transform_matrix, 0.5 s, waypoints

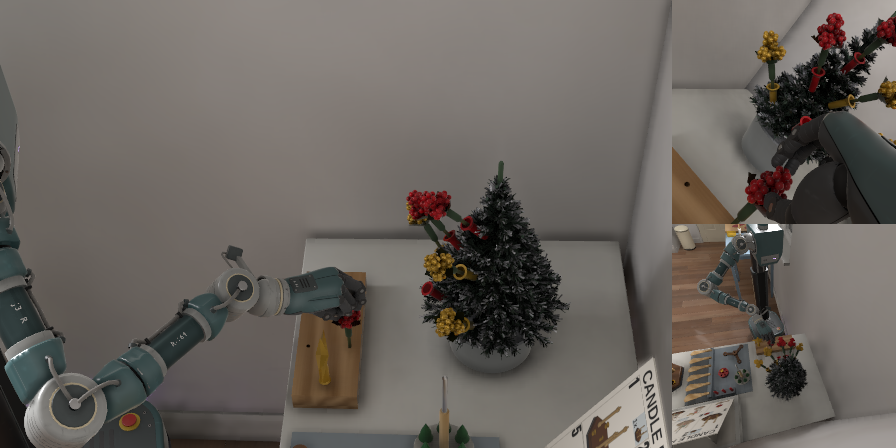R 593 -193 140, 46 7 -89, 87 15 46, 24, tips 15 27 123, 24 66 125, 6 66 125, -10 40 63, -21 39 57. Camera 466 -1380 1530, 7 70 -71, 98 -17 -6
matrix: -0.161 0.875 0.457 0.593 0.987 0.146 0.068 -0.193 -0.007 0.462 -0.887 0.140; gripper: 0.024; thumb: 0.015 0.027 0.123; index: 0.024 0.066 0.125; middle: 0.006 0.066 0.125; ring: -0.010 0.040 0.063; little: -0.021 0.039 0.057

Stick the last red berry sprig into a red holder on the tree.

matrix: -0.160 0.832 0.532 0.596 0.987 0.146 0.068 -0.193 -0.022 0.536 -0.844 0.196; gripper: 0.006; thumb: 0.016 0.038 0.121; index: 0.023 0.060 0.124; middle: 0.006 0.059 0.124; ring: -0.010 0.040 0.059; little: -0.021 0.040 0.054
